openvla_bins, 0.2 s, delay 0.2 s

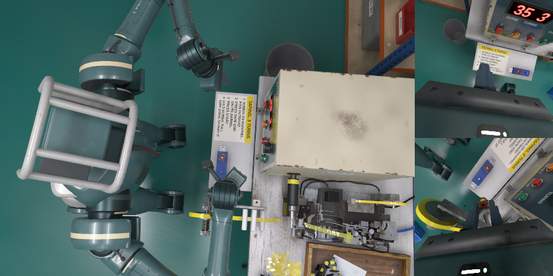R 65 134 1088, 10 -2 99, 63 -77 -8, 23. L 55 -171 1094, 45 18 88, -8 98 -15, 0. Base. Camera 2012, 0 -16 -99

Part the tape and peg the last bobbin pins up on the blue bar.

125 123 152 107 138 113 39 128 128 128 128 128 128 1 128 128 128
